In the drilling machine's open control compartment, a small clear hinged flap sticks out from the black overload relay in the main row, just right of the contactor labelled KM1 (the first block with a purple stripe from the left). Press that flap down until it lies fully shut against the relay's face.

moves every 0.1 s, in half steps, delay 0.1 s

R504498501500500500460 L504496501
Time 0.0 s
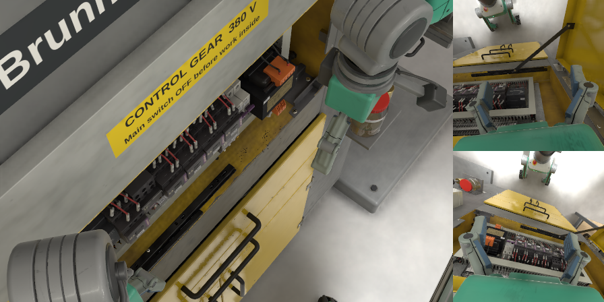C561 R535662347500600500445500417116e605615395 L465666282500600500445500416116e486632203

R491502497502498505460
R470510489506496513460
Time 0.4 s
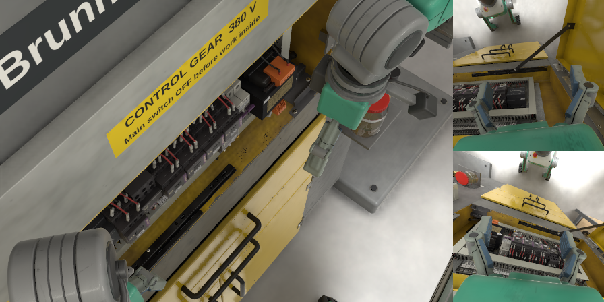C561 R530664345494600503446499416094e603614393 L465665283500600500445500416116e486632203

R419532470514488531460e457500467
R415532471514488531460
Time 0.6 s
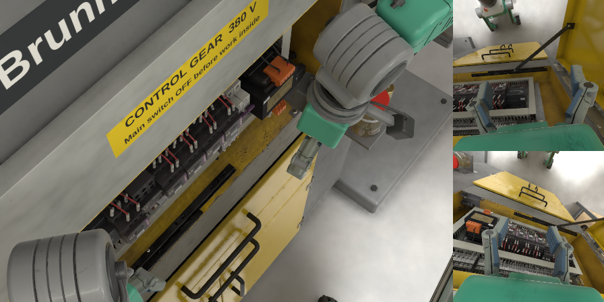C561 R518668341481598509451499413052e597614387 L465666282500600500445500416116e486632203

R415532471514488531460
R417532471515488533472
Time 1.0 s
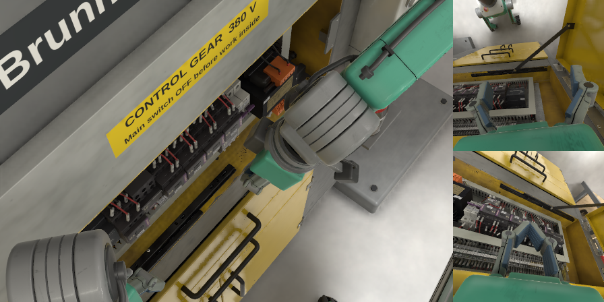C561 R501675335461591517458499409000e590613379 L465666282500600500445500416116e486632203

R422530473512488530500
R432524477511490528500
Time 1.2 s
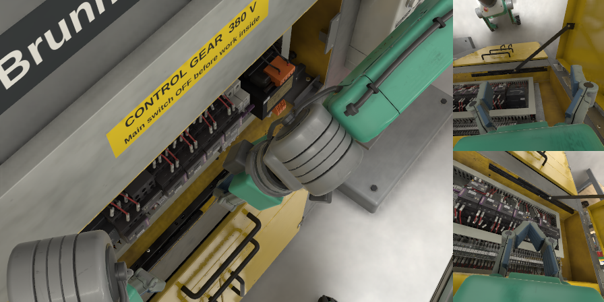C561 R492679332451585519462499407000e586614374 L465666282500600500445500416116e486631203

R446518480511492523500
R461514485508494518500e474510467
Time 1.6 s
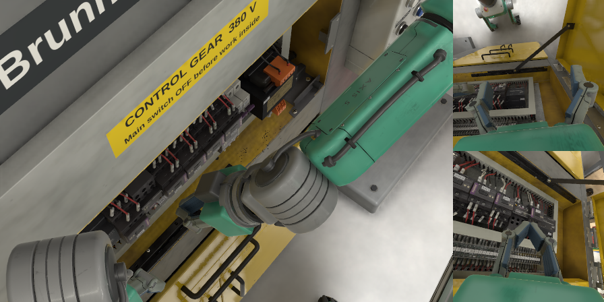C561 R480683327438575522467500406000e580615364 L465666282500600500445500416116e486631203

hold
hold
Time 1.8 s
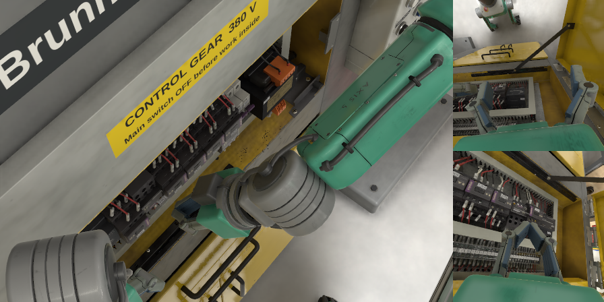C561 R480684327437575522467500405000e579615363 L465666282500600500445500416116e486631203

hold
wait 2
R506494502
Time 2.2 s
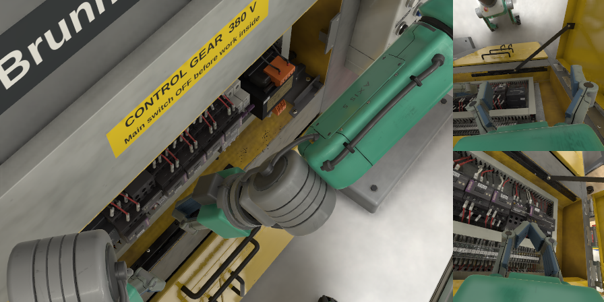C561 R480684327437574522467500405000e579615363 L465666282500600500445500416116e486631203

R508494503
hold
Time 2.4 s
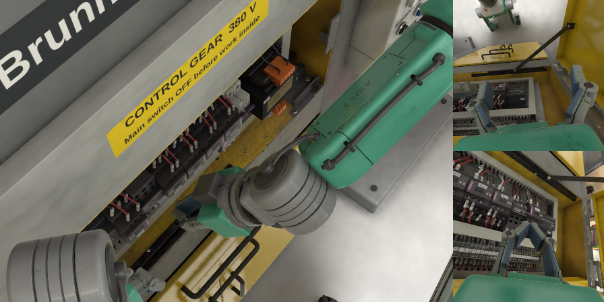C561 R480683327437574522467500405000e580615363 L465666282500600500445500416116e486631203

hold
hold
R479518516
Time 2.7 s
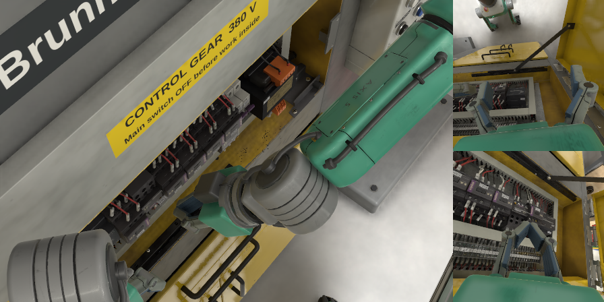C561 R480683328437574522467500405000e580615364 L465666282500600500445500416116e486631203

R458536532
R459542530
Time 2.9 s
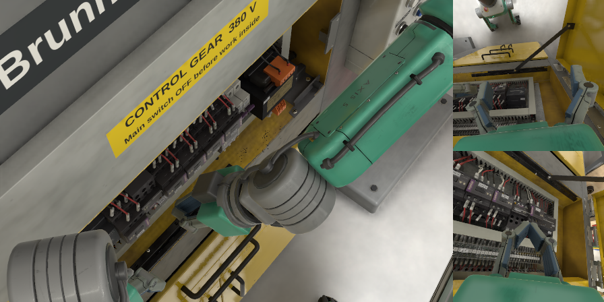C561 R477686330437575522467500405000e576618364 L465665282500600500445500416116e486631203

R473538520e467526503
R490532509e474520501
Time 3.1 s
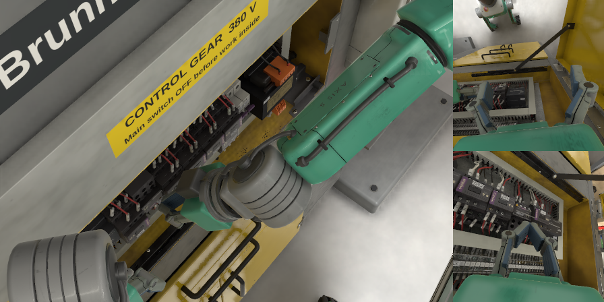C561 R473690332437575522467500405000e574619364 L465666282500600500445500416116e486631203

R498528506e482514497
R500526504e485512494
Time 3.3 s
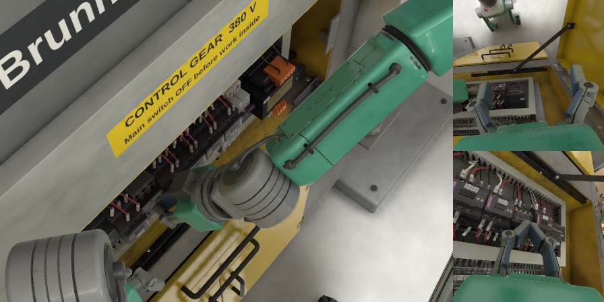C561 R471694333437575522467500405000e572621365 L465666282500600500445500416116e486631203

R500524504e485512494
R498518506e484512496
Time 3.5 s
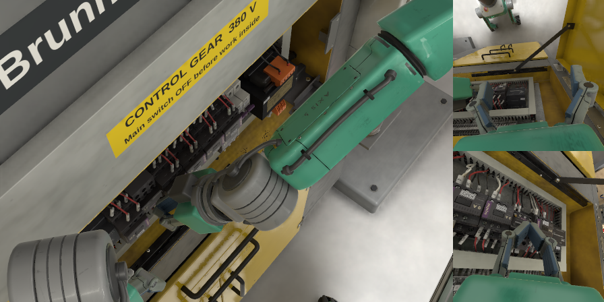C561 R471697334437574522467500405000e571622364 L465666282500600500445500416116e486632203

R497514508e485512499
R495508509e487512501
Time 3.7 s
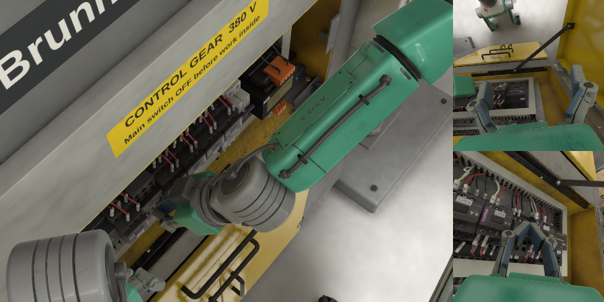C561 R470700334437574522467500405000e570622364 L465666282500600500445500416116e486631203

R492504510e486512503
R493498508e488510504
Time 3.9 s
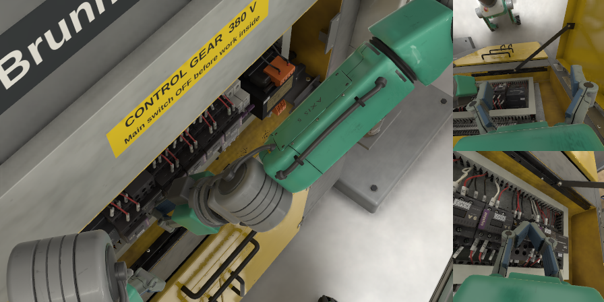C561 R469701335437574522467500405000e569623364 L465666282500600500445500416116e486632203

R492498510
hold
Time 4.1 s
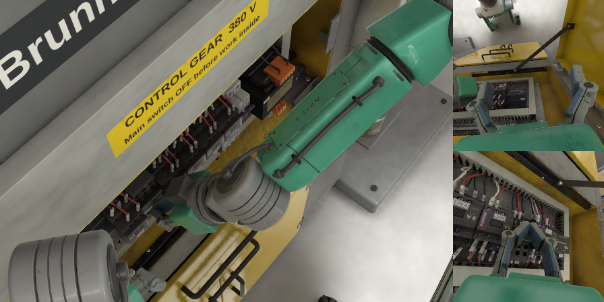C561 R469701335437575522468500405000e568624364 L465665282500600500445500416116e486631203

R494498511
hold
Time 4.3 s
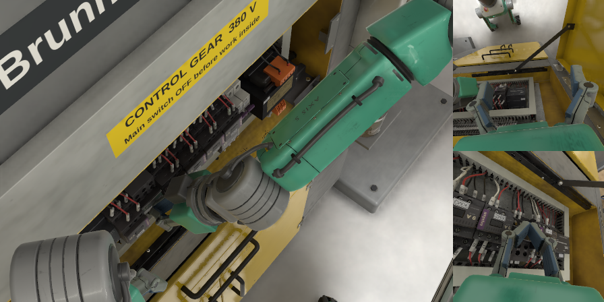C561 R469701335437575521468500405000e568624364 L466665282500600500445500416116e486631203

hold
R491498514
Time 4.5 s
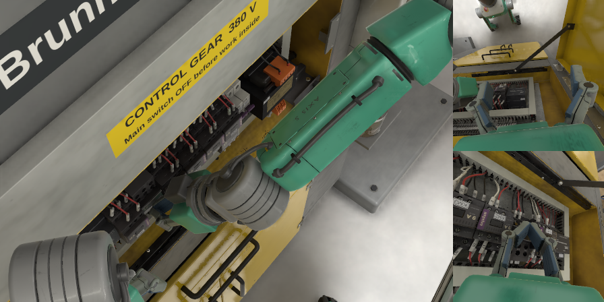C561 R469701335437575521468500405000e568624364 L465665282500600500445500416116e486631203

R488498515
R488498515
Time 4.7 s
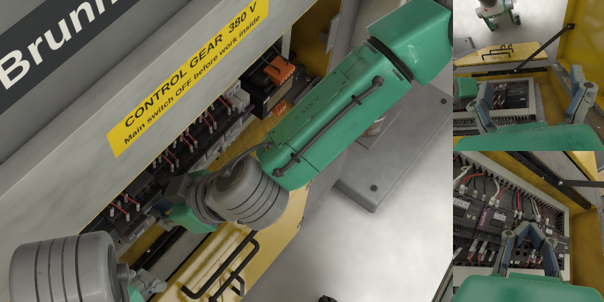C561 R469701336437575521468500405000e568624365 L466665282500600500445500416116e486631203

R488498515
hold
hold
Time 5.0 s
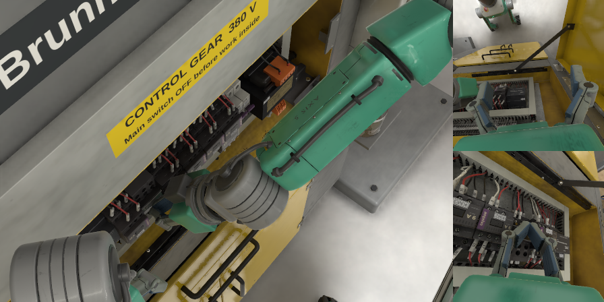C561 R469701336437575521468500405000e568624365 L466665282500600500445500416116e486631203

R509494505
R530490494
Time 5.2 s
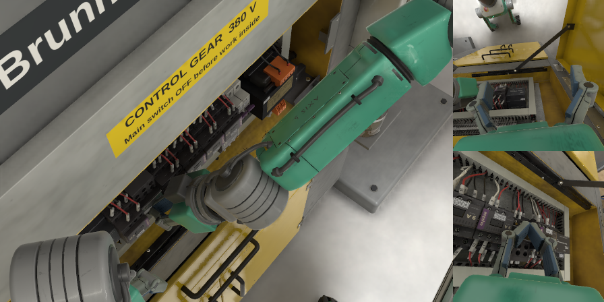C561 R469701335437575521468500405000e568624365 L466665282500600500445500416116e486631203

R559480484e535470492
R583468471500500500540e547462494
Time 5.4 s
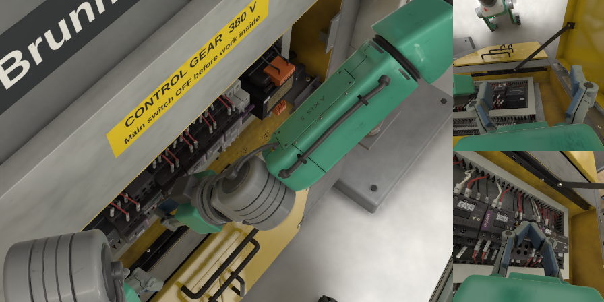C561 R474700334437575522467500405000e573620364 L464666283500600500445500416116e486631203

R593454468500500500540e558460494
R592448470500500500540e563462498
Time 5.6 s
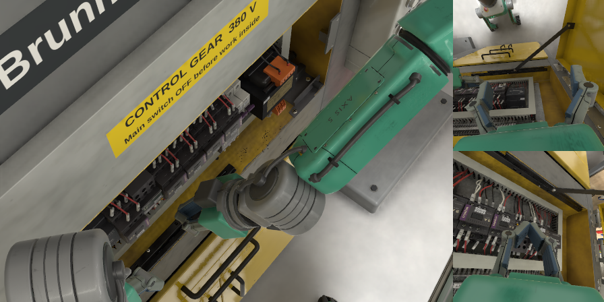C561 R481697331437574522468500405000e576617363 L465666282500600500445500416116e486631203

R584446474500500500540e561466501
R575444477500500500540e545478517
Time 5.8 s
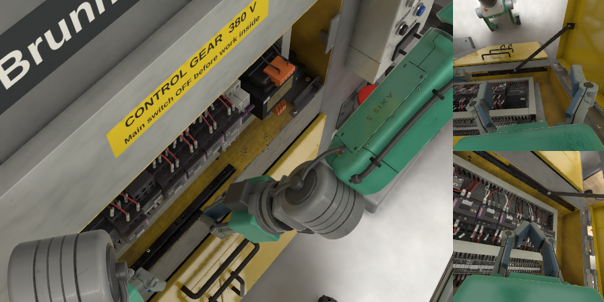C561 R491691328436574521468500405002e584613363 L465665282500600500445500416116e486631203

R561452480501500498540e526494529
R543466486501502498540e515498523
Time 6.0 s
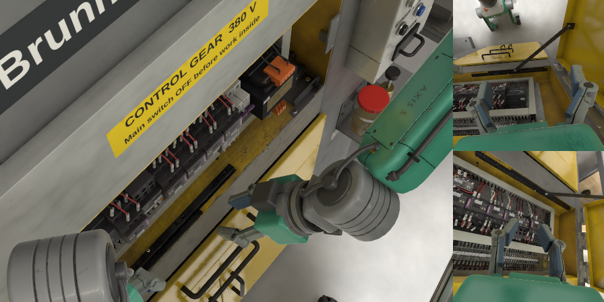C561 R499685326436574522468500405047e590609365 L465665282500600500445500416116e486631203

R524482494500502500540
R508490496500500500540
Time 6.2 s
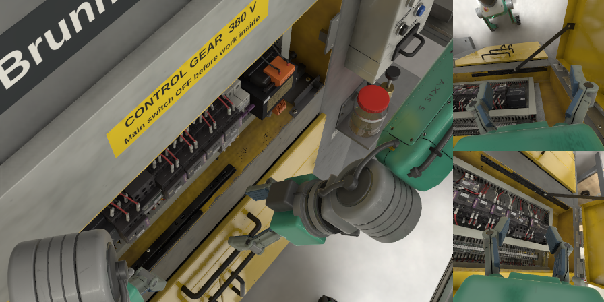C561 R502683324437574522467500406077e593609367 L465666283500600500445500416116e486632203

R503496499500500500528
hold
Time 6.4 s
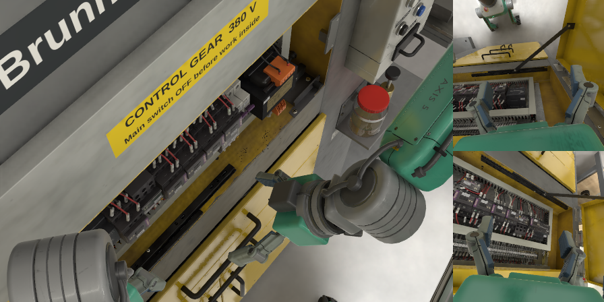C561 R503682324437574522467500405109e593609367 L465666282500600500445500416116e486632203

hold
hold
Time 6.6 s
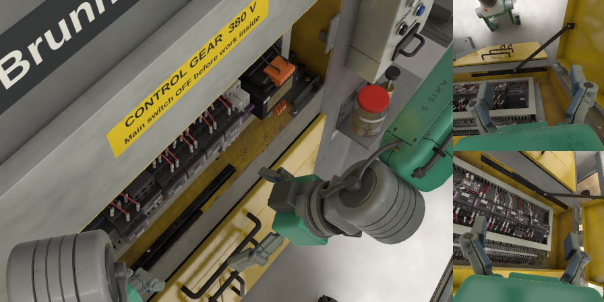C561 R503682324437574522467500406116e593609367 L465666282500600500445500416116e486632203

hold
hold
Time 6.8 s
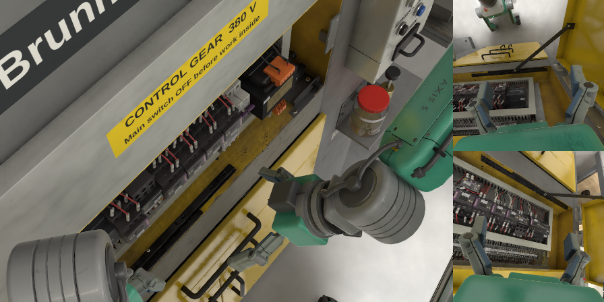C561 R503682324437574522467500406116e593609367 L465666282500600500445500416116e486632203

hold
hold
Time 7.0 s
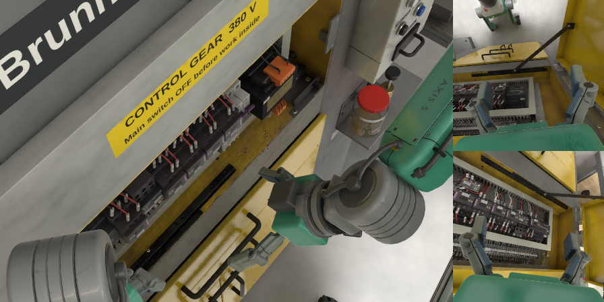C561 R503682324437574522467500406116e593609367 L465666282500600500445500416116e486632203

hold
hold
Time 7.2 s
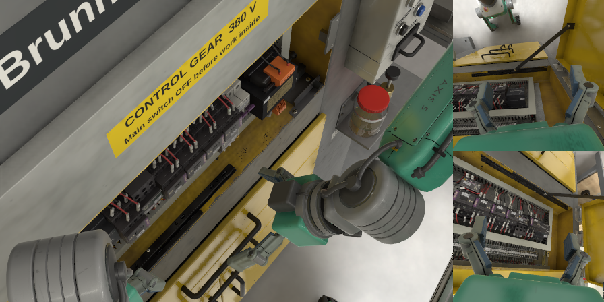C561 R503682324437574522467500406116e593609367 L465666282500600500445500416116e486632203

done
